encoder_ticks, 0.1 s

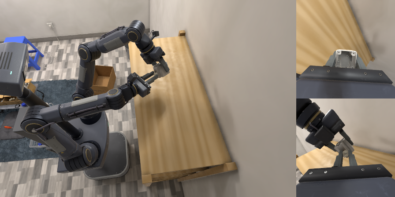R joints 78 -38 88 92 85 29 112, 508 75 1434, 81 57 -16, 58 -82 0, 17. L joints -15 24 20 43 -23 86 67, 559 114 1427, 52 -30 -80, 54 -60 58, 51. Torso joints 585. Camera 421 -388 2034, 6 49 -87, 99 -13 0
2941,1611,3049,3094,3015,2381,3323,17,1872,2325,2276,2534,1781,3028,2812,51,585

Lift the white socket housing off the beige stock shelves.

2934,1611,3040,3097,3009,2385,3364,0,1872,2324,2279,2533,1786,3032,2810,41,585
